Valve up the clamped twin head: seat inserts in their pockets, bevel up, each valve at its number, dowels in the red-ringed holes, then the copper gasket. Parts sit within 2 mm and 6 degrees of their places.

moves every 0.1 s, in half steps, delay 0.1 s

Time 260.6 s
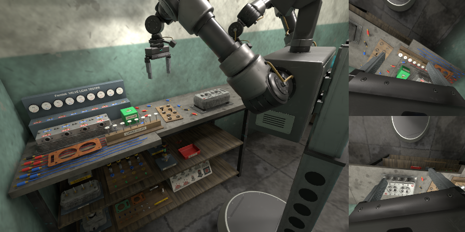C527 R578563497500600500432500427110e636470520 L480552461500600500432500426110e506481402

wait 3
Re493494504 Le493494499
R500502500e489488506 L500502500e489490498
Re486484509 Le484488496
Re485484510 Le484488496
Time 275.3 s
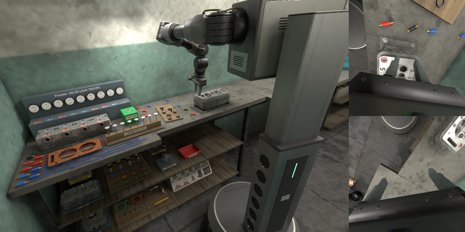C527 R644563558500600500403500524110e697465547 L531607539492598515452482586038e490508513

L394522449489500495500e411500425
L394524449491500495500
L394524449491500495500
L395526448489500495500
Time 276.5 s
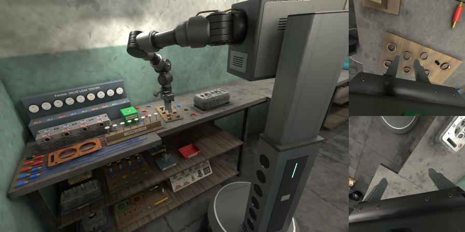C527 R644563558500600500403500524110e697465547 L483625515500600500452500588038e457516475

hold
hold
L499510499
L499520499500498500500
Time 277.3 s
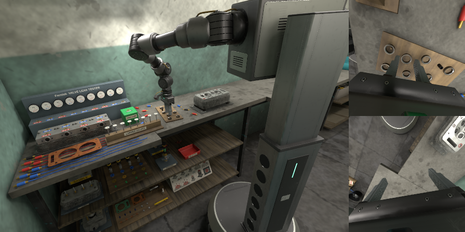C527 R644563558500600500403500524110e697465547 L483631515500600500451500587038e458520476

hold
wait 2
L500500500500500500485
hold
hold
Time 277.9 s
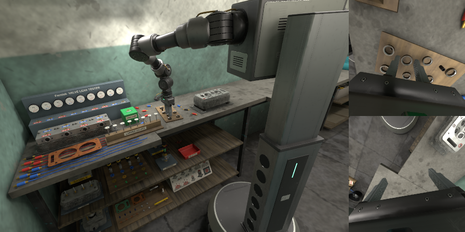C527 R644563558500600500403500524110e697465547 L483632515500600500451500587038e459521476

hold
hold
hold
L500494500500500500493
L499484499500500500504
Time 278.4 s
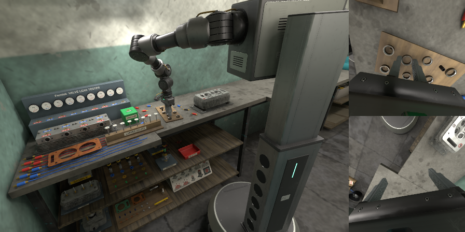C527 R644563558500600500403500524110e697465547 L483632515500600500451500587029e459521476

L500476500
L503472500
L514462505
L530448515
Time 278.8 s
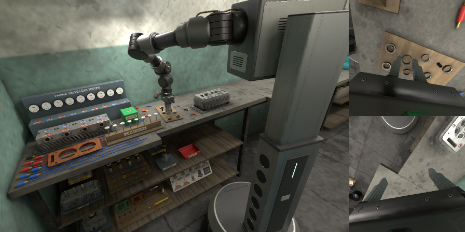C527 R644563558500600500403500524110e697465547 L483628515500600500451500587029e458519475

L556440528501500501500
L579444539503500503500e527474553
L595452545507500504500e540478568
L602462549509500505500e550482578
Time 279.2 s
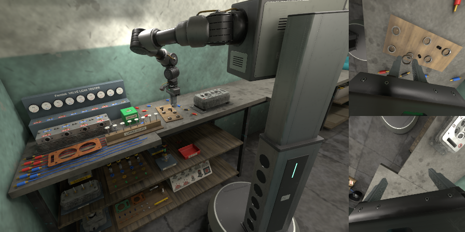C527 R644563558500600500403500524110e697465547 L495617521499600502451498587029e460514480

L603468548509500505500e559488580
L603474548509500505500e566492582
L605474549510500504500e576492580
L605476549509500503500
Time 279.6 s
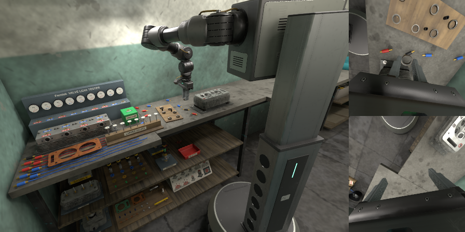C527 R644563558500600500403500524110e697465547 L515610531495600508451490587029e471511497

L606476551507500504500
L603478548509500505500
L603480551509502505500
L601488551510502504500e601494556
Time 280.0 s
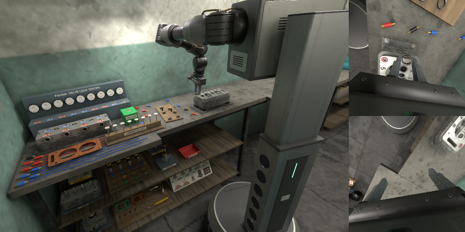C527 R644563558500600500403500524110e697465547 L536606541492599514451484586029e488510512

L586504546509500503500
L562520536
L533526523
L512524514500500500500
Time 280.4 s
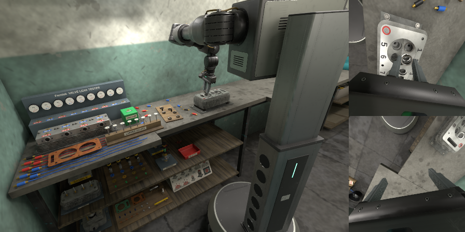C527 R644563558500600500403500524110e697465547 L551607550490598518452479585029e506511521

L500514506
hold
hold
hold
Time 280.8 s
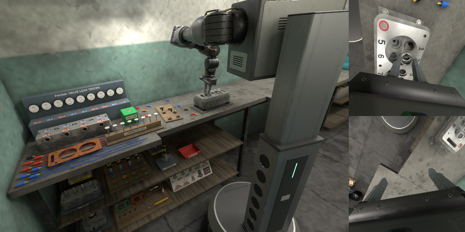C527 R644563558500600500403500524110e697465547 L552610551490598518452479585029e508513522

hold
L500506500
L499514501
L499516501
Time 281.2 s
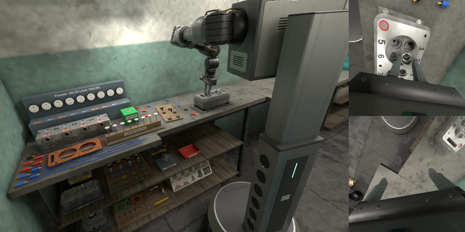C527 R644563558500600500403500524110e697465547 L552611551490598518452479585029e508514522

L499512501
hold
hold
L500500500
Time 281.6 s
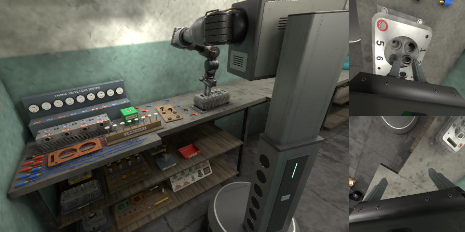C527 R644563558500600500403500524110e697465547 L552613551490598518452479585029e508516522

hold
hold
L500500500500500500510
L500500500500500500504
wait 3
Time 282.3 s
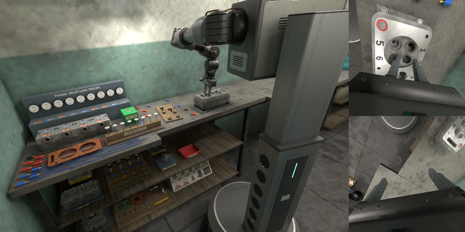C527 R644563558500600500403500524110e697465547 L552613551490598518452479585033e508516522

hold
L500496497
L500488497
L498480496500500500505
L494474495
L476474491
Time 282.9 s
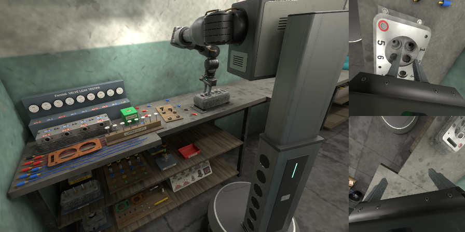C527 R644563558500600500403500524110e697465547 L552611551490598518452479585033e508514522

L449476487
L419486484496502499500e425478468
L400496483490508496500e414480457
L391506482489512495500
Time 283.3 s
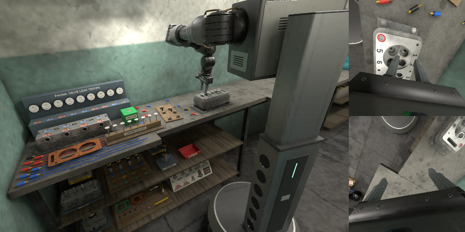C527 R644563558500600500403500524110e697465547 L543606548490598517453480586038e499511518

L392512483489512495500
L392516483490510496500
L393516485490508496500
L395516483490508496500
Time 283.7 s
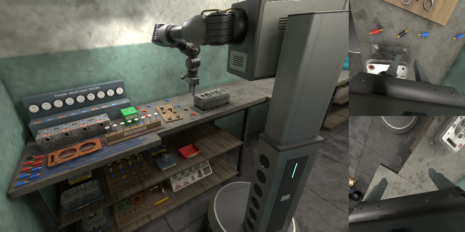C527 R644563558500600500403500524110e697465547 L521608545495599510459488590038e482510507

L393516485490508496500e451498453
L392522483490508496500e458502457
L396530485490508496500e468508464
L408542487493508496500e478516474
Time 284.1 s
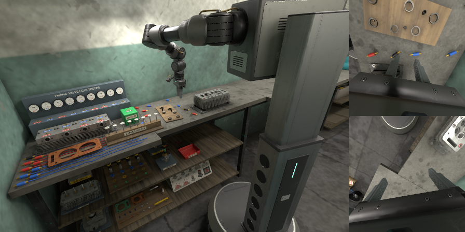C527 R644563558500600500403500524110e697465547 L500612541498600504464496593038e472510497

L429554491e488530483
L453556494e495536490
L477544498e503528500
L493526499
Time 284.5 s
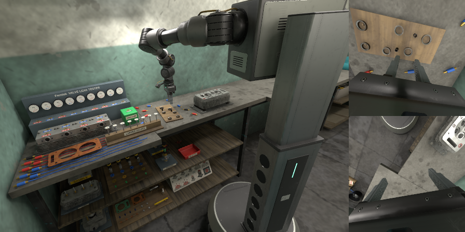C527 R644563558500600500403500524110e697465547 L485622539501600500467500594038e468515493

L500510500
hold
hold
L500500500
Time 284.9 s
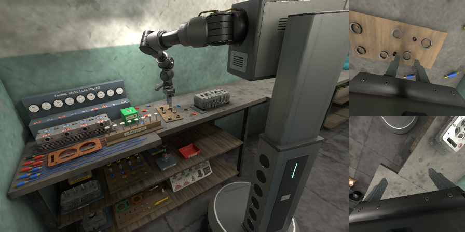C527 R644563558500600500403500524110e697465547 L484625539500600500467500594038e469517493

L500502500
L500510500
L501518501
L501526501
L500530500499500501500
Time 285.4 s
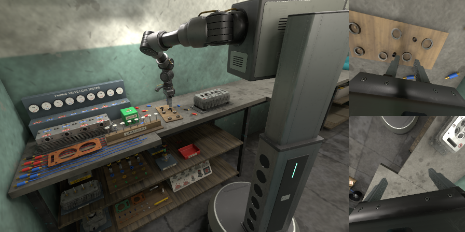C527 R644563558500600500403500524110e697465547 L484627539500600500467500594038e469518493

L499524499
L500516500
hold
hold
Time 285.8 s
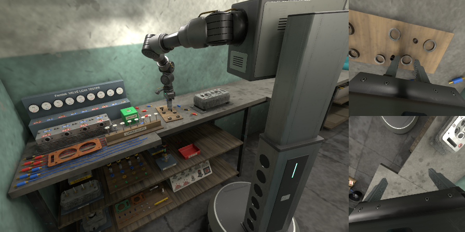C527 R644563558500600500403500524110e697465547 L484632539500600500467500594038e471522495

hold
L500500500500500500485
hold
hold
hold
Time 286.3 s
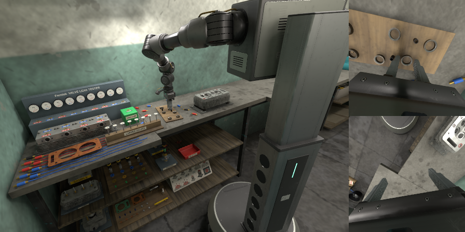C527 R644563558500600500403500524110e697465547 L484632539500600500467500594030e471522495

hold
L500500500500500500493
L500494500500500500504
L500484500
L500476500
L501472499
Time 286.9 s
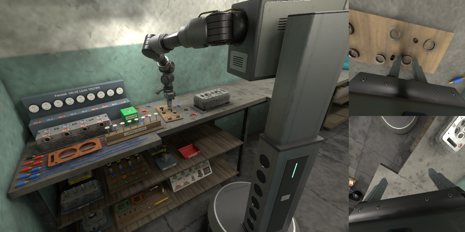C527 R644563558500600500403500524110e697465547 L484631539500600500467500594029e471521495

L506458500
L513436504
L533422506
L557418510e508446515
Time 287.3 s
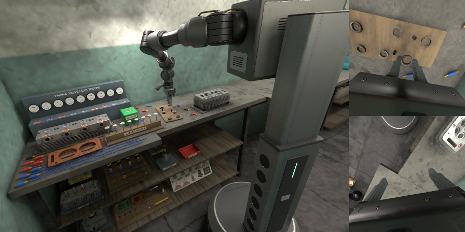C527 R644563558500600500403500524110e697465547 L485623539499600500467500594029e469516493

L580430515503498500500
L597446520506494503500
L607468521510490504500
L612482524510490504500
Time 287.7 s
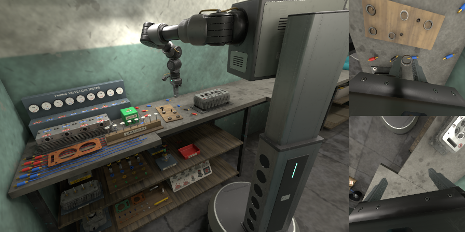C527 R644563558500600500403500524110e697465547 L499609542499600502465497594029e472508497

L611492522509492503500
L612496524507492504500e571502559
L612498524507494504500e581502560
L612498524507494504500e587506557
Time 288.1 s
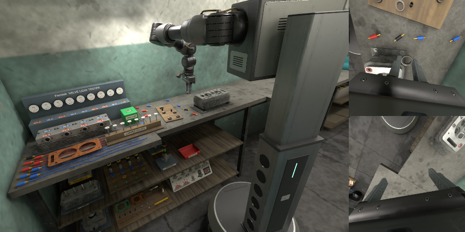C527 R644563558500600500403500524110e697465547 L521606547496600508459491591029e483508508

L612496524509494503500e589508551
L612502521510492504500e595512548
L610500524511492502500e597512542
L608504522509492503500e602510538
